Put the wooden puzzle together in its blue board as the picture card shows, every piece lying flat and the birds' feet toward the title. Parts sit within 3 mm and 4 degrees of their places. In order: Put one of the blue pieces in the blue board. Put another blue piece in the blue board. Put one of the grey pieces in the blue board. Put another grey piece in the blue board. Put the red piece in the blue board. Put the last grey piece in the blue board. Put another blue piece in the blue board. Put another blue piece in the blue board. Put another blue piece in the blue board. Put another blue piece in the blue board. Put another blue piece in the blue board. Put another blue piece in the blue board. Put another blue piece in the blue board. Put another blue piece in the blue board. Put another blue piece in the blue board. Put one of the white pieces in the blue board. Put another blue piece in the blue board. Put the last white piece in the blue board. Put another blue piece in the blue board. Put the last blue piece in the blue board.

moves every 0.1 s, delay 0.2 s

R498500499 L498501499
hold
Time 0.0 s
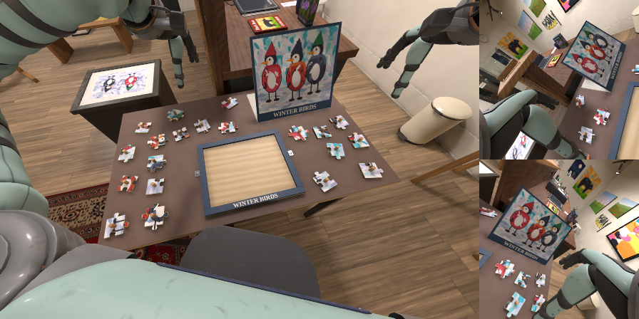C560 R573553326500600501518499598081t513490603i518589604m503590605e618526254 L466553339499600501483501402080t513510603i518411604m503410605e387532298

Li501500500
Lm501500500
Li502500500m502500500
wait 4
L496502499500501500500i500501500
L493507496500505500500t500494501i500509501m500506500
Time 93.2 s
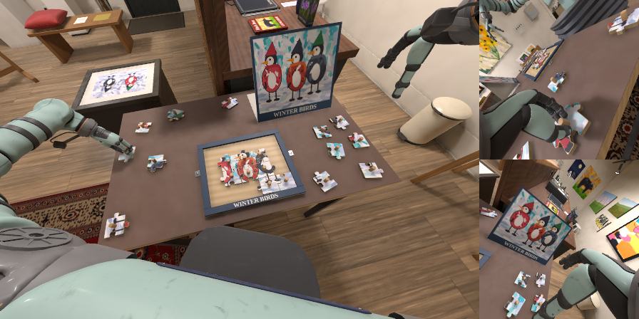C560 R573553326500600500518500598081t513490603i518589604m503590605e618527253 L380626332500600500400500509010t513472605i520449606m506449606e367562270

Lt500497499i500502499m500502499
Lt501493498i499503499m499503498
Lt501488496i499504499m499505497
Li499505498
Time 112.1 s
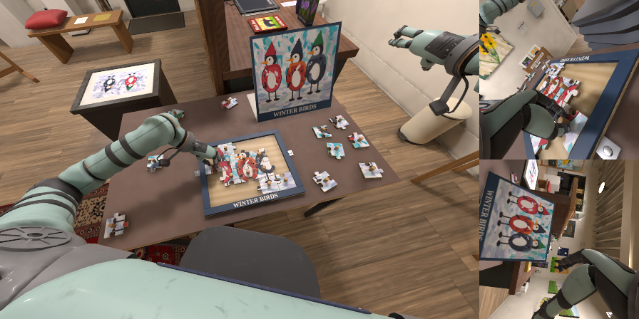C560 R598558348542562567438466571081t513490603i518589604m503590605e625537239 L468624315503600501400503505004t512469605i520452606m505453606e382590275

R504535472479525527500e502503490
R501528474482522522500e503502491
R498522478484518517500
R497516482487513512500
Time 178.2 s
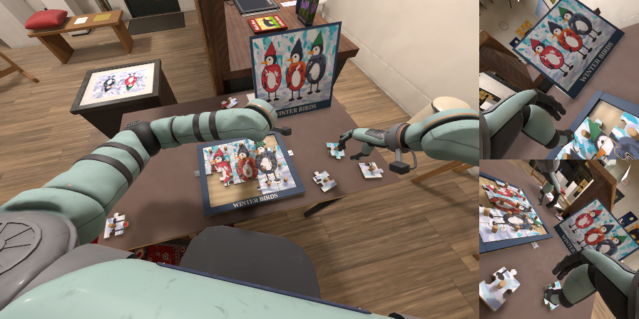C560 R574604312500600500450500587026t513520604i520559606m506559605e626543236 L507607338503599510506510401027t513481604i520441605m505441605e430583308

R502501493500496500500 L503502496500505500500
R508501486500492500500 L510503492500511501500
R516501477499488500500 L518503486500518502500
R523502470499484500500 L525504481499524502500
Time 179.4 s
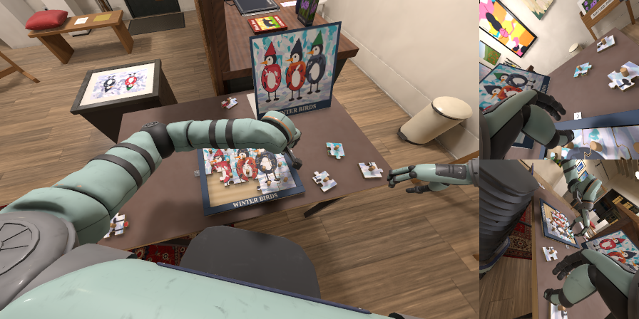C560 R601604284500600501412500548026t513520604i520559606m506559605e622522212 L534611320501600506430504429027t513481604i520441605m505441605e439581309

R509501487499493500500 L531504477498530501500
R504501493 L533505476498532501500
L533505476498532501500
L530504478498529500500
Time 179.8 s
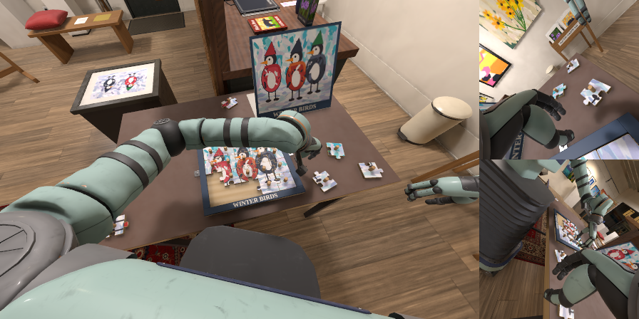C560 R608604276499600501406499535026t513520604i520559606m506559605e622522209 L546613311500600503407502462027t513481604i520441605m505441605e447579309

L526503480498525499500
L519502484499519499500
L511502490499512500500
L504501495500506500500
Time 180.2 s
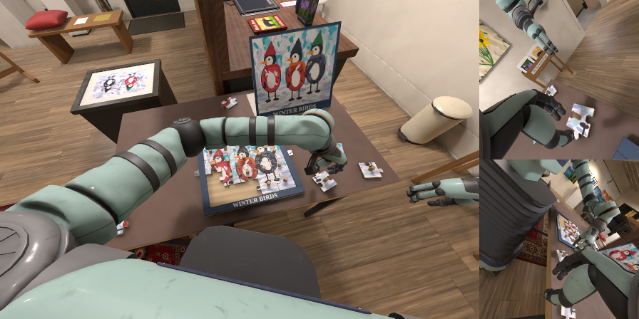C560 R608604276500600500406500534026t513520604i520559606m506559605e622522209 L560615302500600500400500506027t513481604i520441605m505441605e460576306

hold
hold
L498515500
L498528501500499499500
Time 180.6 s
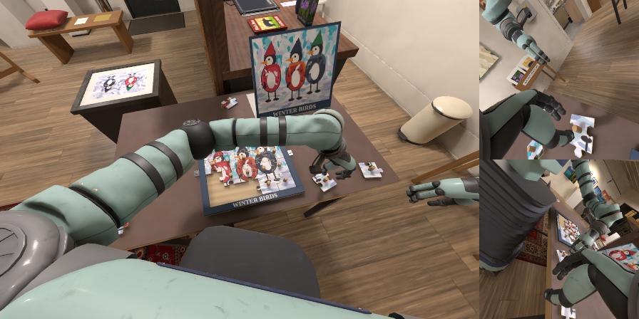C560 R608604276500600500406500534026t513520604i520559606m506559605e621522209 L564615299500600500402500518027t513481604i520441605m505441605e464576305

L498526500
L498519499
L498510499
hold
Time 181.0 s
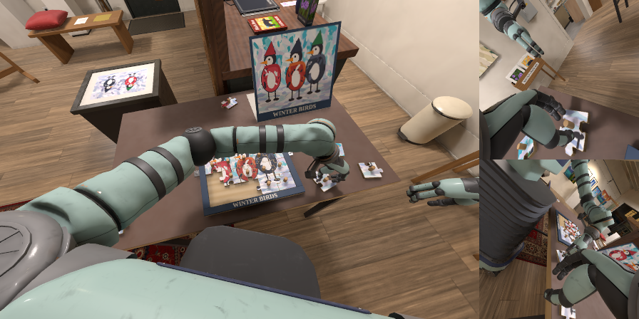C560 R608604276500600500406500534026t513520604i520559606m506559605e622522209 L564624300500600500401500517027t513481604i520441605m505441605e464581302

L498500499
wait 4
L498499498
hold
L498500499
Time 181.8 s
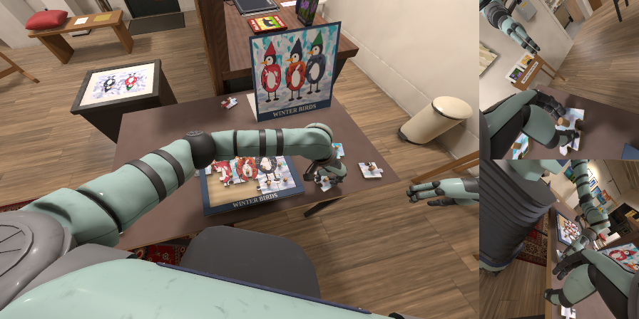C560 R608604276500600500406500534026t513520604i520559606m506559605e622522209 L564626300500600500401500517027t513481604i520441605m505441605e464582302

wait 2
Lt500496500i500505500m500505500
hold
Lt500496500i500505500m500505500
Lt500497500i500505500m500505500
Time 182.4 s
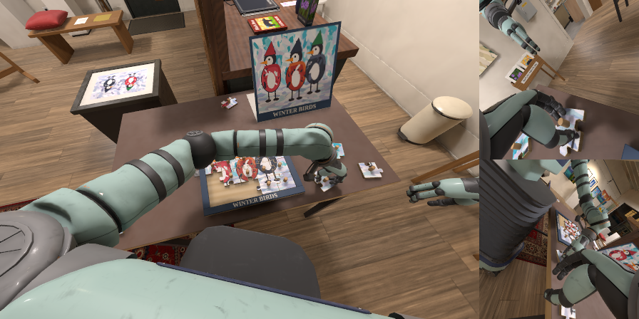C560 R608604276500600500406500534026t513520604i520559606m506559605e622522209 L564626300500600500401500517023t513479604i520443605m505444605e464582302

Lt500497500i500505500m500505500
Lt500497500i500505500m500505500
Lt500497500i500505500m500505500
Lt500496500i500505500m500505500
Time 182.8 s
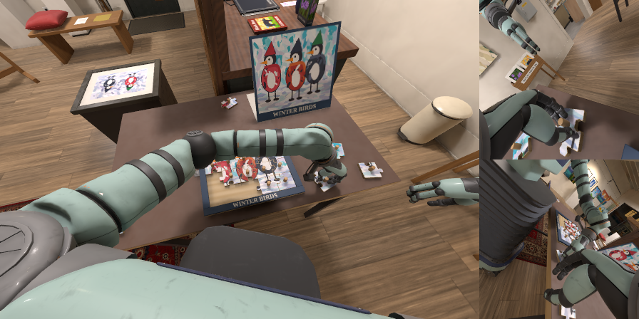C560 R608604276500600500406500534026t513520604i520559606m506559605e622522209 L564626300500600500401500517013t513475604i520450605m505450605e465582302

Lt500496500i499505500m500505500
Lt499500500m500501500
Lt500496499i499502499m500502499
Lt501491497i499503498m500503497
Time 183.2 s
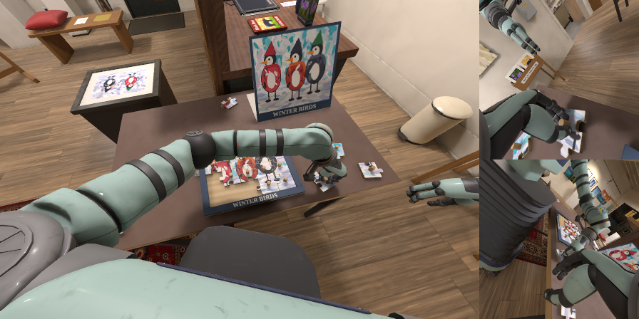C560 R608604276500600500406500534026t513520604i520559606m506559605e622522209 L564626300500600500401500517006t513473605i520454606m505455606e465582302

Lt501490497
Lt501489497i499505498m500505498
Lt501491497
hold
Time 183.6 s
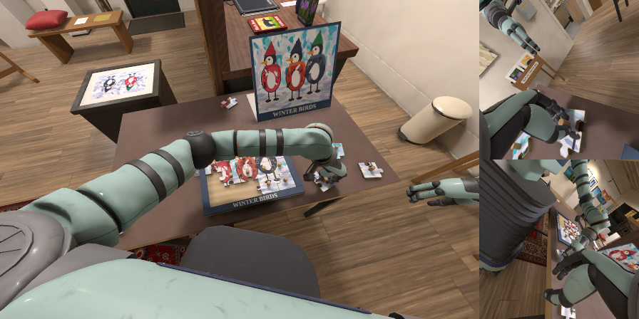C560 R608604276500600500406500534026t513520604i520559606m506559605e622522209 L564626300500600500401500517005t513472604i520454605m506454605e464582302

hold
L498499499
L498497499
L498492499
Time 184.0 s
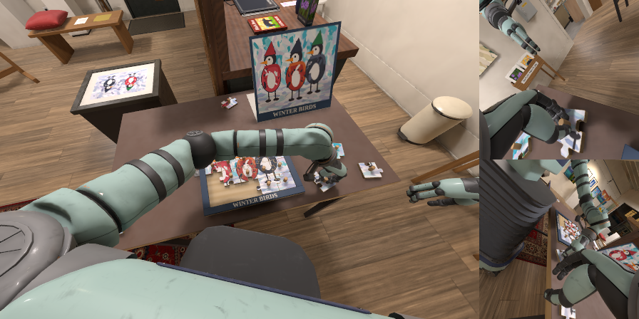C560 R608604276500600500406500534026t513520604i520559606m506559605e622522209 L564626300500600500401500517004t513472604i520455605m506455605e464582302

L497487499
L490480498500501500500
L481475497500502500500
L468479496500504500500
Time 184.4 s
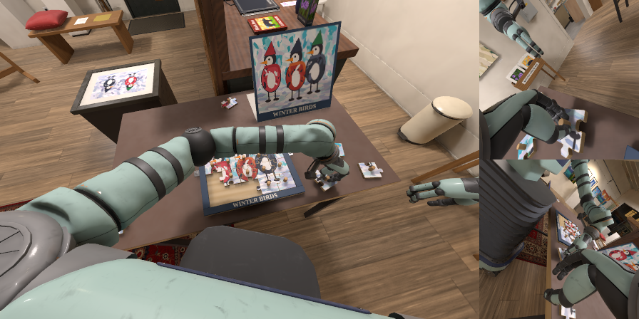C560 R608604276500600500406500534026t513520604i520559606m506559605e622522209 L563621300500600500401500517004t513472604i520454605m506455605e464580303

L456487494500505500500
L449494493499506500500
L446498493499506500500
L444501493499506501500
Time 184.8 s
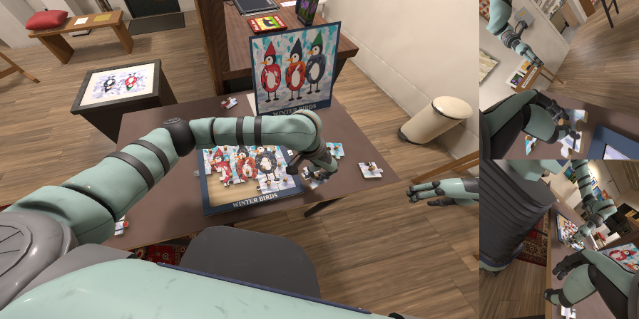C560 R608604276500600500406500534026t513520604i520559606m506559605e622522209 L548613298501600501403501523004t513472604i520454605m506455605e452578308

L444502493499507501500
L444502492499507501500
L443502492499506501500
L443501493500506501500
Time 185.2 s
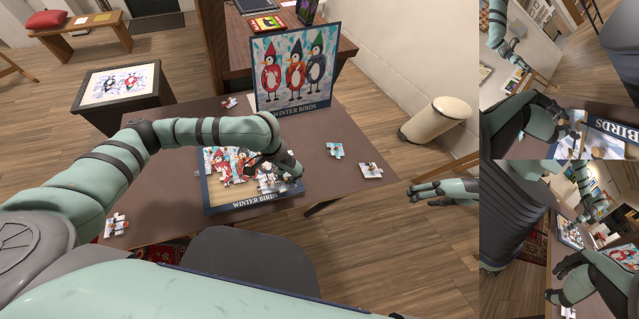C560 R608604276500600500406500534026t513520604i520559606m506559605e622522209 L525613294501600500405501532004t513472604i520454605m506455605e430579310

L445501494500507501500
L449502494499506501500
L455502494499505501500e475495490
L467505495499504500500
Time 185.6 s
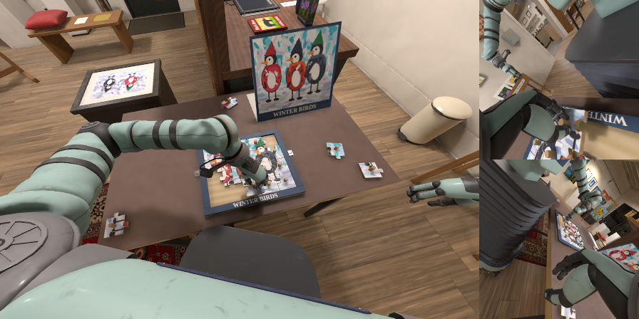C560 R609604276500600500406500534026t513520604i520559606m506559605e622522209 L501613291500600501409500541004t513472604i520454605m506455605e407577305

L479509497499503500500
L489515499
L496519500
L498513500
